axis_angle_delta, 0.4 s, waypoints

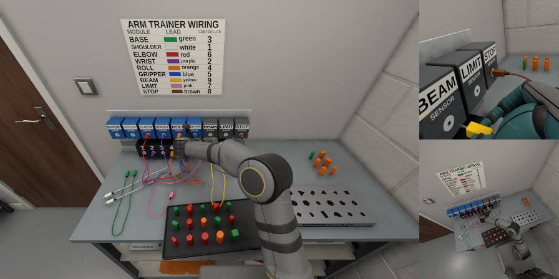R 611 150 179, 79 4 -61, 5 -100 0, 2, tips 13 29 104, 13 50 105, 6 38 54. Base. Camera 25 159 667, 77 -1 -63, -1 -100 0

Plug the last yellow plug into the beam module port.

position: 0.4 0.1 -0.1; rotation: 0.33 0.83 -0.46 0.6; gripper: 0.0; thumb: 0.1 0.7 -0.2; index: 0.1 -0.6 -0.2; middle: 0.0 0.0 0.0
base: 0.0 0.0 0.0
